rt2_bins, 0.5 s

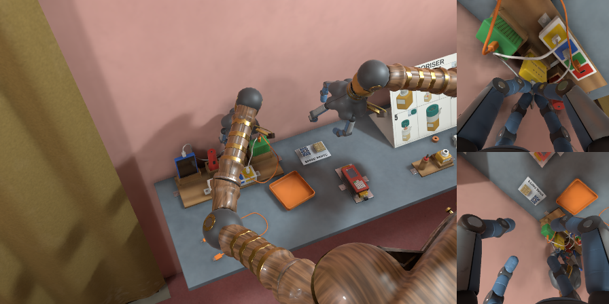R 648 -206 337, 41 2 -91, 17 98 10, 90, tips 0 -55 179, 54 0 179, 0 54 179, -55 0 179. L 848 46 162, 28 7 -96, -95 17 -27, 8, tips 0 13 177, 17 0 178, 0 -14 178, -15 1 178. Base. Camera -44 514 1425, 54 -27 -80, -51 -86 -6

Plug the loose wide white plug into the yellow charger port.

0 128 128 128 128 128 128 138 128 128 128 128 128 128 128 128 128 128 128 128 127 128 130 127 125 128 244 128 127 129 124 128 128 128 130 128 130 127 128 128 128 128
